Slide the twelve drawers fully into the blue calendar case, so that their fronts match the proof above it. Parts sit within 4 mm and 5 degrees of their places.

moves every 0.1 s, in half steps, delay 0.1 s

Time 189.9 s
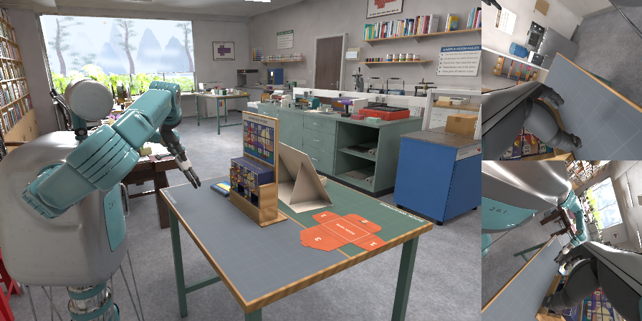C517 R451560472530594517452500587068t515505625i521588625m504588626e439534377 L442619560532593517452501588072t515496625i521410626m504409625e356572610

hold
hold
hold
B500501499
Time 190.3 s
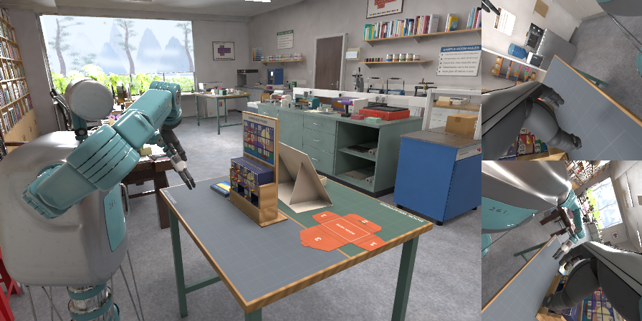C517 R451560472530594517452500588068t515505625i521588625m504588626e439534377 L438620561531594516453500588072t515496625i521410626m504409625e351574609

B498505496
B494510492
B490515488
B487520484
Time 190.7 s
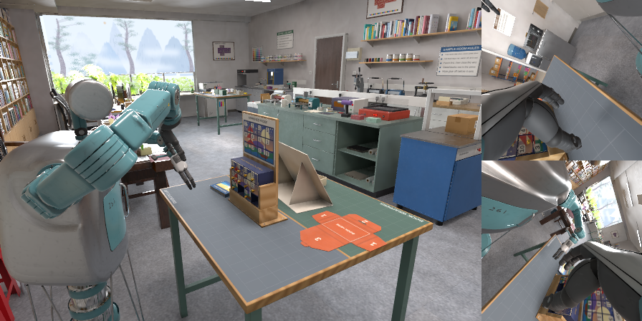C517 R450560472530594516453500588068t515505625i521588625m504588626e437534378 L438620562531594516454500589072t515496625i521410626m504409625e352574611

B485525480
B482529475
B479534471
B477539468
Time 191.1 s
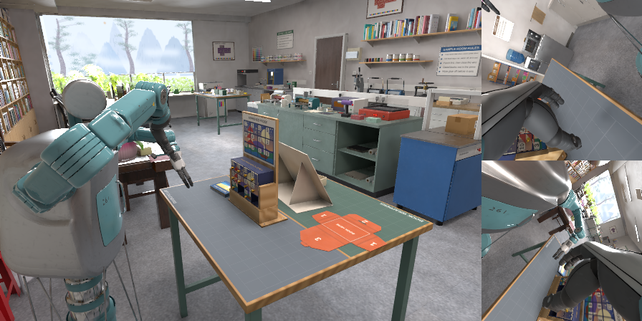C517 R442560476531594515458500591068t515505625i521588625m504588626e423534383 L435620566532594514459500591072t515496625i521410626m504409625e352574621

B475543465
L501500502 B473546462
B471550459
B469553457
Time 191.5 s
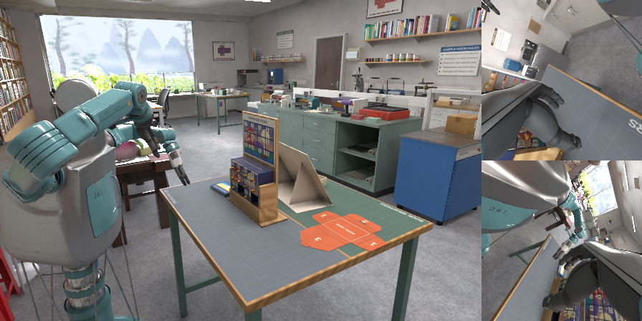C517 R428560485532594511468500595068t515505625i521588625m504588626e399534394 L431620575533594511469500595072t515496625i521410626m504409625e355574638

B467555455
B466557453
B466560451
B465561450
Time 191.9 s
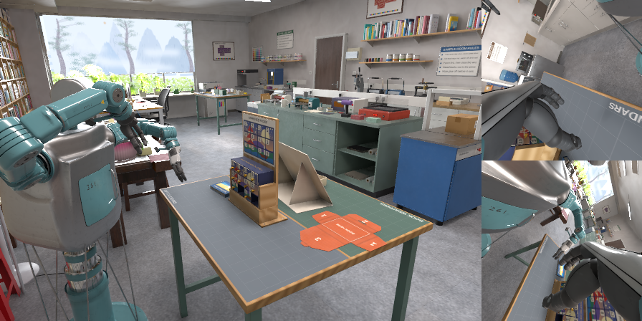C517 R412560497533594507482500598068t515505625i521588625m504588626e371534411 L427620586534594506483500599072t515496625i521410626m504409625e361574659

B465562450
B464562450
B464562449
B465561449
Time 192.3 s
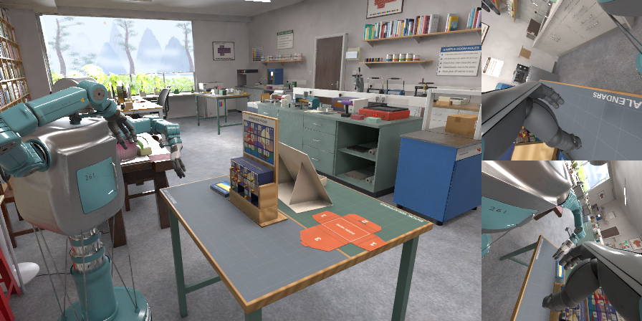C517 R396560514534594501497500600068t515505625i521588625m504588626e342534435 L425620599535594501498500600072t515496625i521410626m504409625e371574682

B465560450
B466559452
B467557454
B468555455
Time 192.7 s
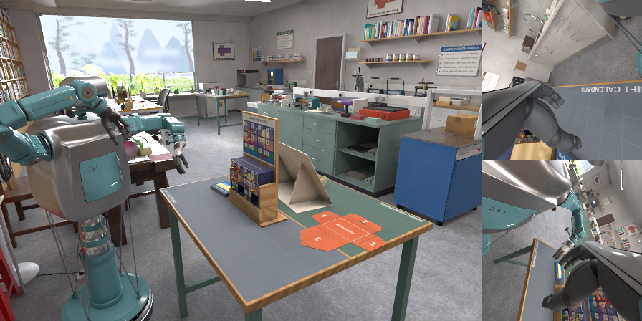C517 R383560532534594496513500599068t515505625i521588625m504588626e318534463 L425620612534594495514500599072t515496625i521410626m504409625e384574702

B469552457
B471549460
B473545463
B476542466
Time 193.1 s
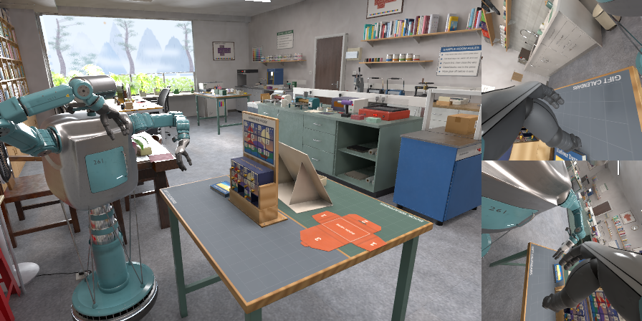C517 R374560550533594491526500597068t515505625i521588625m504588626e300534490 L426620624533594491527500596072t515496625i521410626m504409625e398574718

B478537469
B480533473
B483528476
B486523480
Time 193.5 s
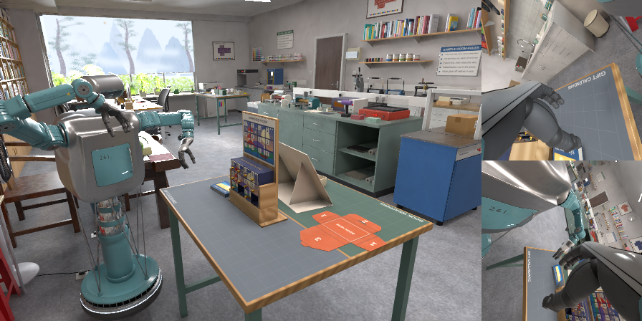C517 R370560564532594488535500594068t515505625i521588625m504588626e290534511 L429620632532594487536500593072t515496625i521410626m504409625e409574729

B488518485
B491514489
B495509493
B498503497
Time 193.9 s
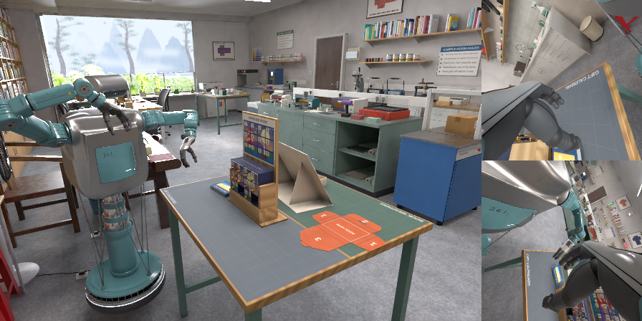C517 R368560571531594487540500592068t515505625i521588625m504588626e285534522 L430620636532594486541500591072t515496625i521410626m504409625e415574734

B498503494
B496508484
B492515473
B489522462
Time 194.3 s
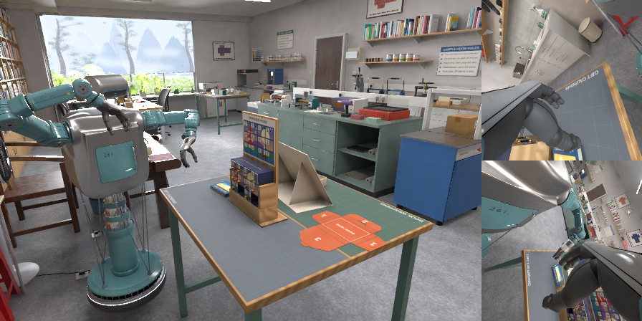C517 R366560571531594486542500591068t515505625i521588625m504588626e283534526 L430620634531594485543500590072t515496625i521410626m504409625e419574733

B487528452
B485532443
B484536436
B483539431
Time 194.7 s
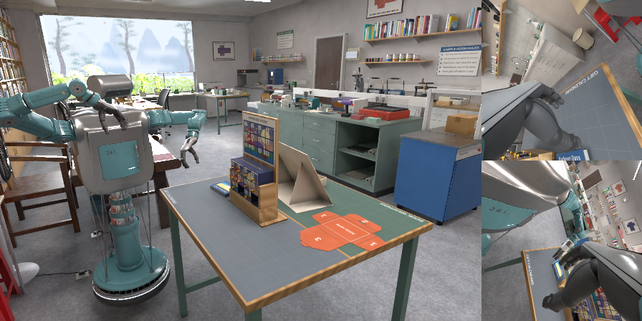C517 R359560577529594482555500584068t515505625i521588625m504588626e270534543 L432620630529594481556500583072t515496625i521410626m504409625e434574729

B481542427
B481543424
B481543423
B481543424
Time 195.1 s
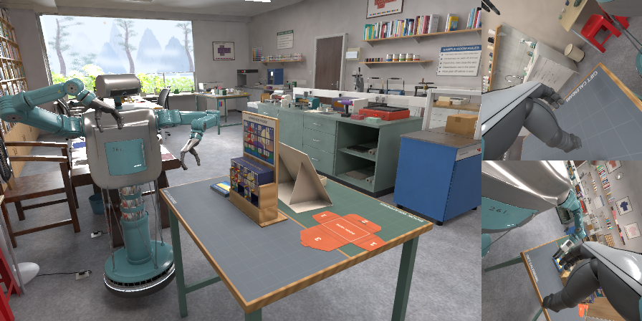C517 R350560586524594476572500569068t515505625i521588625m504588626e256534573 L433620622524594475573500569072t515496625i521410626m504409625e457574718

B482541427
B483538432
B484535438
B486531445
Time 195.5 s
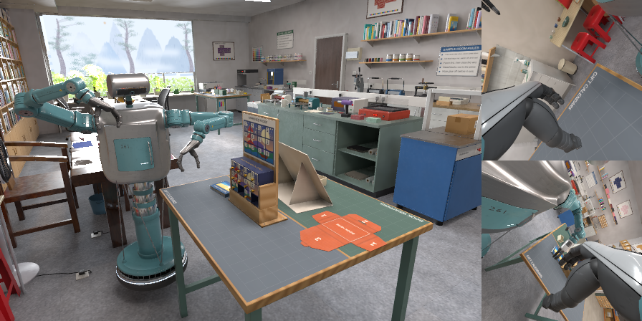C517 R344560598518594471586500552068t515505625i521588625m504588626e248534606 L432620614517594470586500551072t515496625i521410626m504409625e477574702

B488526454
B490520464
B493514474
B496508485
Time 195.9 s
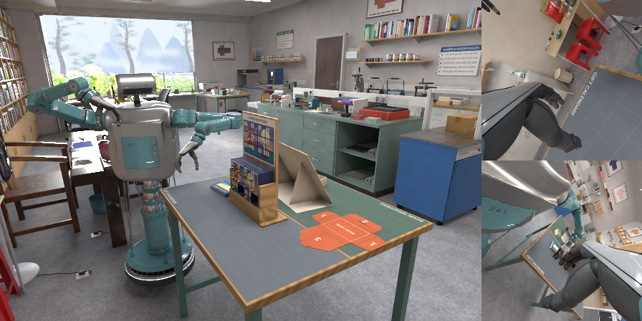C517 R341560606513594469592500538068t515505625i521588625m504588626e248534628 L431620609513594468593500537072t515496625i521410626m504409625e488574689

B498503495
B497505501
B494512503
B489520503
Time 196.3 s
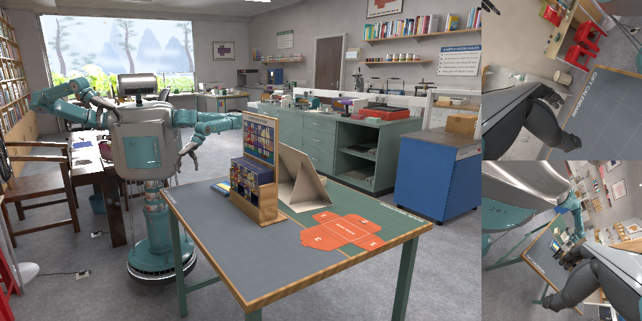C517 R341560607513594468593500536068t515505625i521588625m504588626e249534632 L431620608512594468594500535072t515496625i521410626m504409625e491574687

B484528504
B481535505
B478540505
B475545506
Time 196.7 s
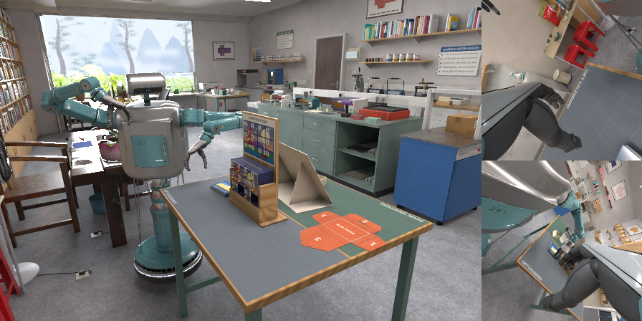C517 R353560614513594469593500537068t515505625i521588625m504588626e261534637 L443620616513594468593500536072t515496625i521410626m504409625e502574696

B472550507
B470553508
B468556508
B467558508
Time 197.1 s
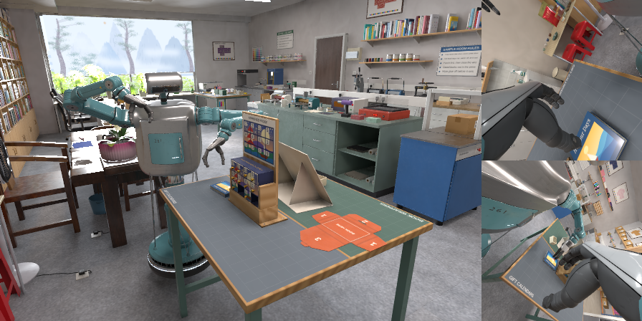C517 R377560626514594469592500539068t515505625i521588625m504588626e284534648 L467620630513594468592500538072t515496625i521410626m504409625e524574711

B467560508
B467560509
B467559509
B467558508
